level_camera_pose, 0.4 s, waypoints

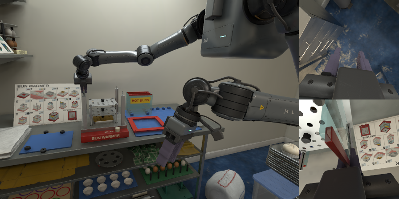R -400 211 993, -19 82 53, -94 1 -35, 8. L 61 274 406, -34 94 -4, 59 25 77, 42. Base. Camera 482, 1 25 97, 100 -5 0
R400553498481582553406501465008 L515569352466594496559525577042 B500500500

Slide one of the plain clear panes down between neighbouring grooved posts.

R400563498481583553406501465000
